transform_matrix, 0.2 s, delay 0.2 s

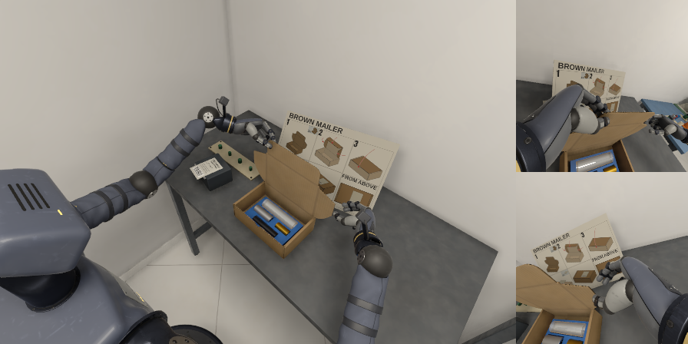R 641 -298 193, 30 81 -50, 94 -34 0, 27, tips 15 27 124, 23 68 125, 6 69 125, -10 40 66, -22 39 59. L 695 -7 279, -15 -89 -42, -99 17 0, 0, tips 15 -39 125, 24 -53 126, 6 -53 126, -10 -40 66, -21 -39 59. Base. Camera 98 -386 865, 57 41 -71, 58 -82 -1
right matrix: 0.174 0.939 0.296 0.641 0.473 -0.344 0.811 -0.298 0.864 -0.001 -0.504 0.193; gripper: 0.027; thumb: 0.015 0.027 0.124; index: 0.023 0.068 0.125; middle: 0.006 0.069 0.125; ring: -0.010 0.040 0.066; little: -0.022 0.039 0.059
left matrix: -0.072 -0.985 -0.154 0.695 -0.415 0.170 -0.894 -0.007 0.907 0.000 -0.422 0.279; gripper: 0.000; thumb: 0.015 -0.039 0.125; index: 0.024 -0.053 0.126; middle: 0.006 -0.053 0.126; ring: -0.010 -0.040 0.066; little: -0.021 -0.039 0.059
base: 0.000 0.000 0.000

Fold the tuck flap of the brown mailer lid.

right matrix: 0.174 0.939 0.296 0.641 0.473 -0.343 0.811 -0.298 0.864 -0.001 -0.504 0.192; gripper: 0.030; thumb: 0.015 0.024 0.124; index: 0.023 0.069 0.125; middle: 0.006 0.070 0.125; ring: -0.011 0.040 0.066; little: -0.021 0.040 0.059
left matrix: -0.194 -0.976 -0.095 0.693 -0.416 0.170 -0.893 -0.007 0.888 -0.134 -0.439 0.278; thumb: 0.022 -0.081 0.099; index: 0.018 -0.031 0.115; middle: 0.004 -0.033 0.113; ring: -0.010 -0.040 0.060; little: -0.020 -0.040 0.055
base: 0.000 0.000 -0.001
